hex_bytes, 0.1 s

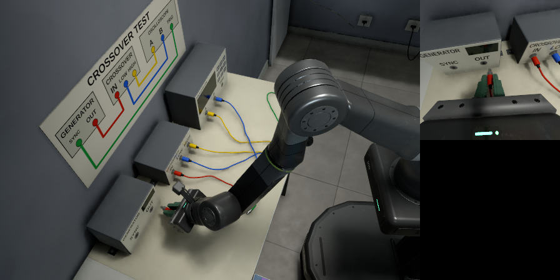R -194 881 421, -68 65 35, 46 1 89, 13. Camera 938, -7 80 60, 100 9 0

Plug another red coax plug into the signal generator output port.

8077D582F8248017DBFED
